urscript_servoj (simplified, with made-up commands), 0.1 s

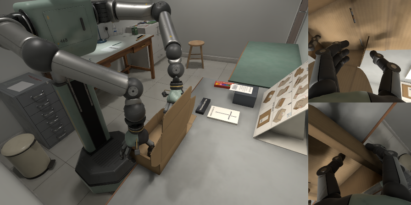R joints 86 6 -124 54 -63 17 -88, 621 -124 805, -5 -6 -100, -64 -77 8, 99, tips 0 -47 146, 23 22 147, 0 70 147, -23 48 147. L joints 89 28 -119 79 -37 5 42, 662 115 849, 25 -33 -91, 25 93 -27, 52, tips 0 36 145, 23 -34 147, 0 -34 147, -23 -35 147. Torso joints 771. Base. Camera 997 -396 1388, -56 60 -58, 77 63 -9
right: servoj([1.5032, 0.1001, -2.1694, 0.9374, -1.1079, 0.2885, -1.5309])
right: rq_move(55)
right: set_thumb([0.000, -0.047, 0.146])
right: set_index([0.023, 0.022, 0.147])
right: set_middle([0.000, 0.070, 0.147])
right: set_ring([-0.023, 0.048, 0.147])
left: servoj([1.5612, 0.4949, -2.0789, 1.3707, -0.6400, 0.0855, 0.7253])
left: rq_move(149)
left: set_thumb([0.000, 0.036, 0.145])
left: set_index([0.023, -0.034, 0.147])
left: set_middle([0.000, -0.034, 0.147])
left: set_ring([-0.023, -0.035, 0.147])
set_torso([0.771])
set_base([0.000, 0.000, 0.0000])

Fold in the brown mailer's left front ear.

right: servoj([1.4886, 0.0641, -2.1977, 0.8861, -1.1363, 0.3212, -1.5486])
right: rq_move(86)
right: set_thumb([0.000, -0.032, 0.141])
right: set_index([0.023, 0.010, 0.143])
right: set_middle([0.000, 0.069, 0.146])
left: servoj([1.5994, 0.4261, -2.1220, 1.4392, -0.6714, -0.0180, 0.7609])
left: set_middle([0.000, -0.035, 0.147])
set_torso([0.768])
set_base([0.000, 0.000, -0.0004])
